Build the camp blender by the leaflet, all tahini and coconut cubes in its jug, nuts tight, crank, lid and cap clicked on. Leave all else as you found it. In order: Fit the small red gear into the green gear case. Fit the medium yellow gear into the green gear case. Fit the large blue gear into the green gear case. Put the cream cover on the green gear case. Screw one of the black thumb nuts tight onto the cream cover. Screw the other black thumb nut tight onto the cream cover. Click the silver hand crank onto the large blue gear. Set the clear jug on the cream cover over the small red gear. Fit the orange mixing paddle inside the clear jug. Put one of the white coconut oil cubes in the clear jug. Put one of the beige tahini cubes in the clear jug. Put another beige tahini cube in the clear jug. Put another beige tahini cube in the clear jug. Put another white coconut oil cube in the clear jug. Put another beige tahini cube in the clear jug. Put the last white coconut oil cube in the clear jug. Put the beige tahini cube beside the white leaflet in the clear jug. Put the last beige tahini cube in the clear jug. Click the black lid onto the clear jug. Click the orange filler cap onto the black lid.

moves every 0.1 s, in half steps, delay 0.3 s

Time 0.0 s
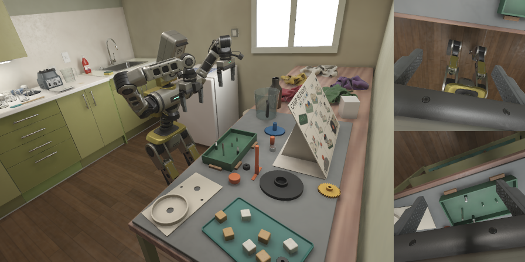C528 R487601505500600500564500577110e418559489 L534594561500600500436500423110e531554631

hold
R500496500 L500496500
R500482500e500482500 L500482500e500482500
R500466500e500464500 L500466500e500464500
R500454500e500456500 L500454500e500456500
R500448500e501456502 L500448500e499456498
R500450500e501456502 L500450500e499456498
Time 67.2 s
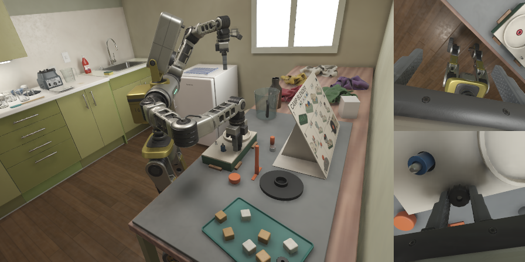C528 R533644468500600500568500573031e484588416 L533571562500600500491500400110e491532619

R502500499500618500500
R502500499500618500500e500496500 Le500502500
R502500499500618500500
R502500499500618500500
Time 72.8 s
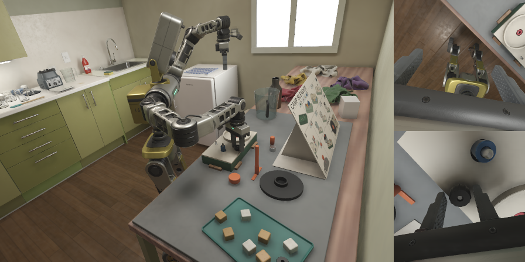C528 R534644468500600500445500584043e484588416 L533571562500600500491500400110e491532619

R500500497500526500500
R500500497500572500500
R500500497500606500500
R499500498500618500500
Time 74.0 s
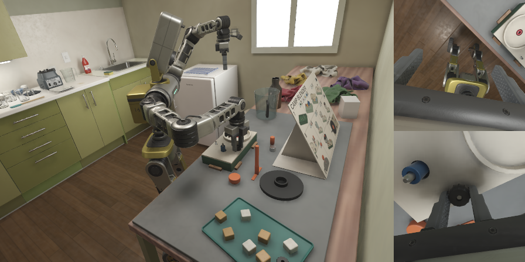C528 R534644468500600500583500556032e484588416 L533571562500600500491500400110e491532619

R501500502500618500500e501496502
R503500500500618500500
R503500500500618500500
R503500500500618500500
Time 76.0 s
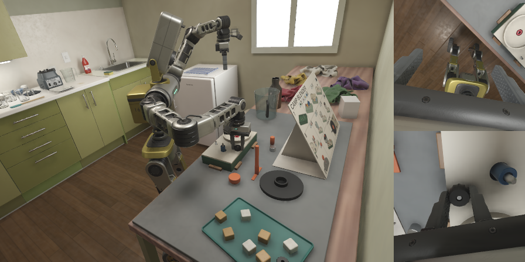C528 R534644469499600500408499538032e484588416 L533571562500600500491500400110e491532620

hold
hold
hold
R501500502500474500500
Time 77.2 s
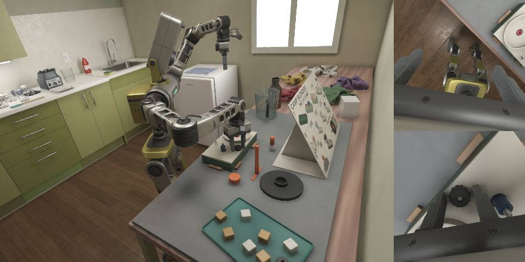C528 R534644468500600500410500455043e484588416 L533571562500600500491500400110e491532619

R500500500500388500500
R500500500500388500500
R500500500500388500500
R500500500500386500500
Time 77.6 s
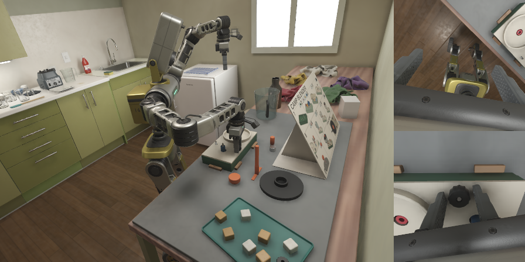C528 R534644468500600500474500404043e484587416 L533571562500600500491500400110e491532619

R500500500500386500500e501496502
R500500500500388500500
R500500500500388500500
R500500500500412500500
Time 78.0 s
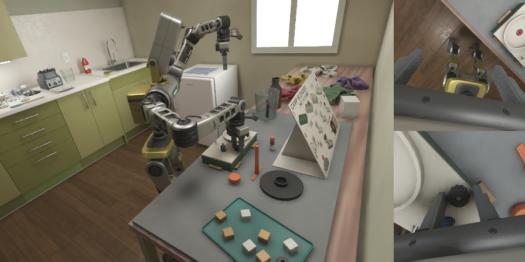C528 R534644468500600500554500416043e484588416 L533571562500600500491500400110e491532619

R500500500500456500500
R500500500500488500460
R500500500500500500460
R500500500500502500463
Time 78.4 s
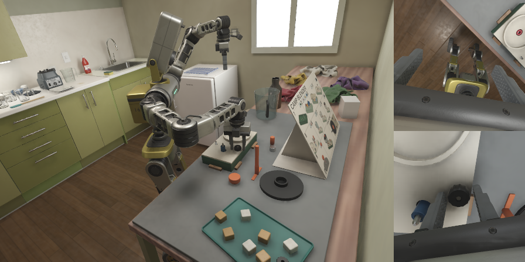C528 R534644468500600500598500478043e484588416 L533571562500600500491500400110e491532619

hold
R502500499500526500500
R502500499500570500500e500494500 Le500502500
R502500499500602500500
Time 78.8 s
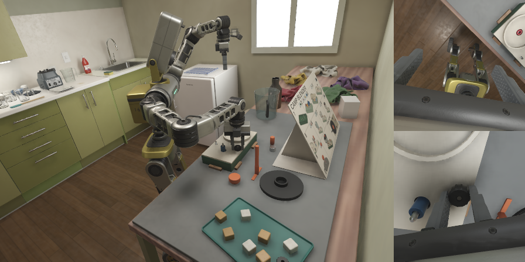C528 R533644468500600500599500483031e484588416 L533571562500600500491500400110e491532619

R502500499500612500500
R502500499500614500500
R502500499500614500500
R502500499500614500500e497496500
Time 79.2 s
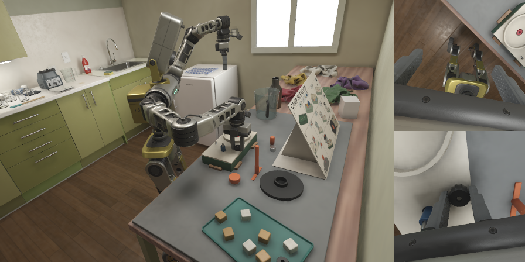C528 R533644468500600500582500443031e484588416 L533571563500600500491500400110e491532619

R502500499500614500500 Le495498496
R502500499500614500500
R502500499500614500500
R502500499500614500500
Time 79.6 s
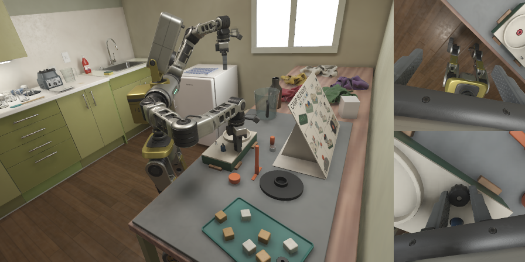C528 R533644468500600500501500400031e484587416 L533571562500600500491500400110e491532619

R502500499500612500500
R502500499500612500500
R502500499500614500500e502494503
R502500499500614500500
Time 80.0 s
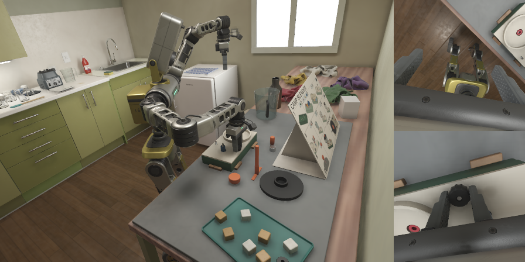C528 R533644468500600500434500425031e484588416 L533571562500600500491500400110e491532619

R502500499500616500500
R502500499500592500500
R501500502500546500500
hold
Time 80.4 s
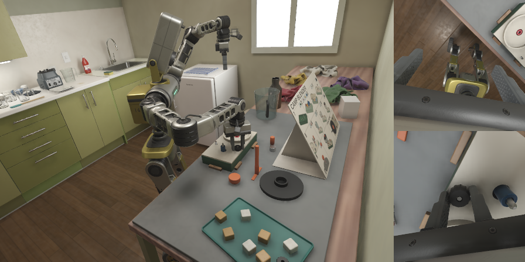C528 R533644468500600500400500508033e484588416 L533571562500600500491500400110e491532619

hold
R501500502500502500513
hold
hold
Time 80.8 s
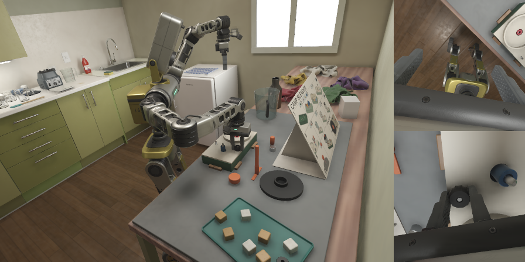C528 R533644468500600500407500538029e484588416 L533571562500600500491500400110e491532619

hold
R500500500500494500500
R500500500500462500500
R500500500500426500500
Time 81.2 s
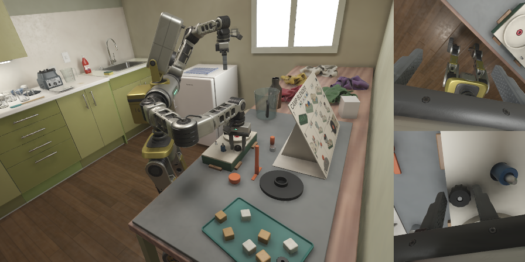C528 R534644468500600500408500539043e484588416 L533571562500600500491500400110e491532619

R500500500500410500500e501498502
R500500500500408500500
R500500500500408500500
R500500500500414500500
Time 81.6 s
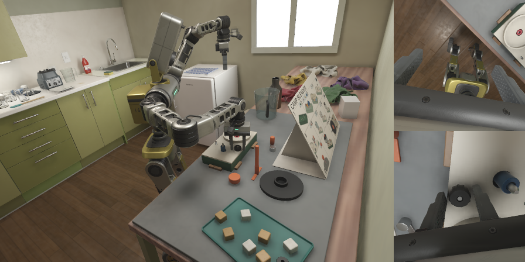C528 R534644468500600500400500503043e484588416 L533571562500600500491500400110e491531619

R500500500500446500500
R500500500500480500460
R500500500500496500460
R500500500500500500463
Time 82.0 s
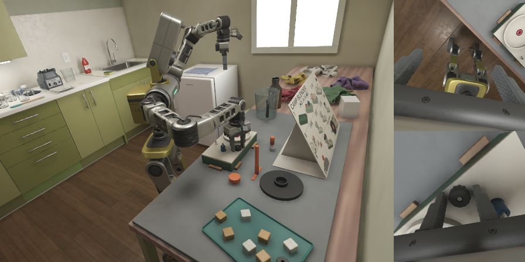C528 R534644468500600500418500443043e484588416 L533571562500600500491500400110e491531619

hold
R500500500500508500500
R500500500500544500500e501494502
R500500500500578500500
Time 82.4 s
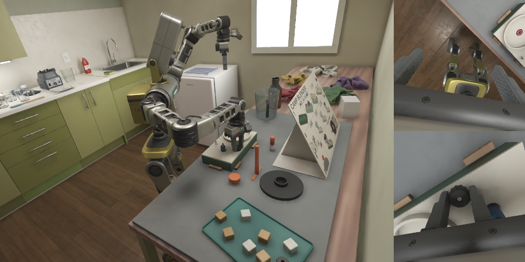C528 R534644468500600500420500440031e484588416 L533571562500600500491500400110e491531619

R500500500500560500500
R500500500500524500500
hold
hold
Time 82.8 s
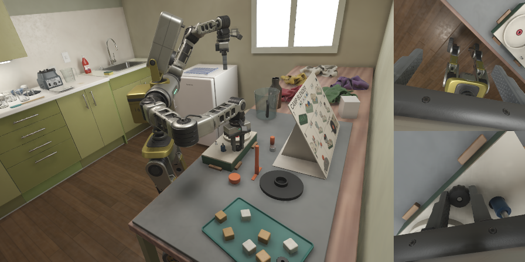C528 R534644468500600500406500466030e484588416 L533571562500600500491500400110e491531619

R501500502500504500518
hold
R500500500500504500500
hold
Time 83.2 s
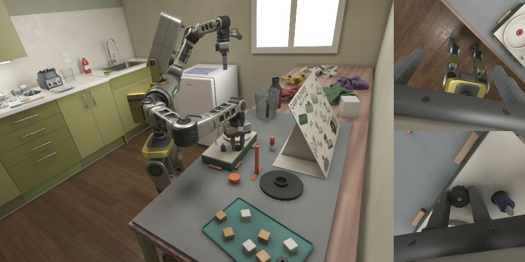C528 R534644468500600500403500474030e484588416 L533571562500600500491500400110e491531619

R500498500
R500488500
R500472497
R501452484499498498500
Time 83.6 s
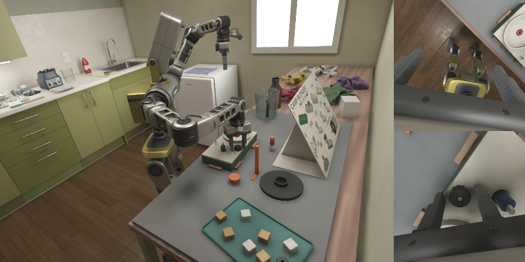C528 R534644468500600500403500476048e484588416 L533571562500600500491500400110e491531619

R502436466495496496500
R504434436491494494500
R507438407487492493500
R508446388486492491500
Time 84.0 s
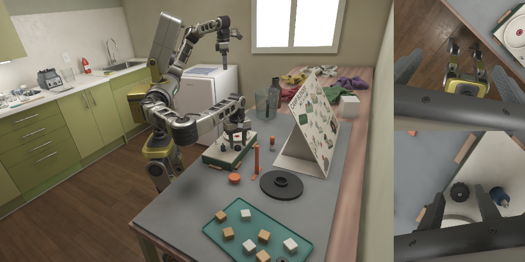C528 R534638467501600500403500475048e483586415 L533571562500600500491500400110e491531619

R509454383484490489500
R508474378483490491500
R508496376481490492500
R508516376480490490500
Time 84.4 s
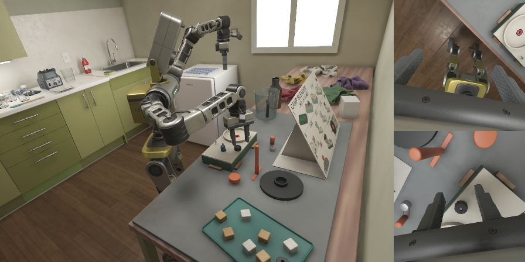C528 R535624445507599490405504469048e471582410 L533571562500600500491500400110e491531619

R507530374480490490500
R509536373480490490500
R510538374480490490500
R508536376480490490500
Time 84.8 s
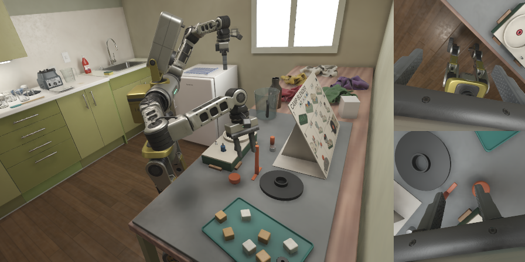C528 R537623422514597479408506462048e463584407 L533571562500600500491500400110e491531619

R508536376480490490500
R510536374481490492500
R510536374481490492500
R511536376478490491500
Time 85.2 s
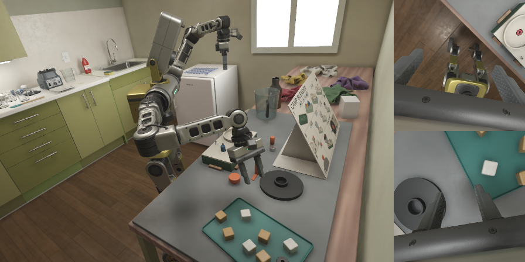C528 R538631391524591466411506454048e453587405 L533571562500600500491500400110e491531619

R509536377478490491500e508502501 Le500502500
R509536387481492492500
R509530403482494493500
R507528434488494497500
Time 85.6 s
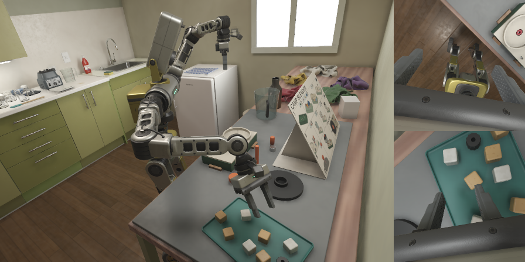C528 R540638367530585456415504448048e452589404 L533571562500600500491500400110e491531619

R508522464493496498500
R505512486
R503504498499500498500
R501500502
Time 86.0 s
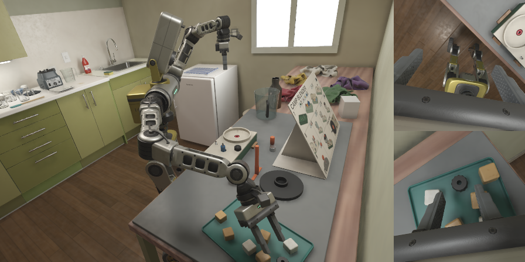C528 R541645346536578448418500443048e457590405 L533571562500600500491500400110e491531619

hold
R500502500
R506508498
R511514494
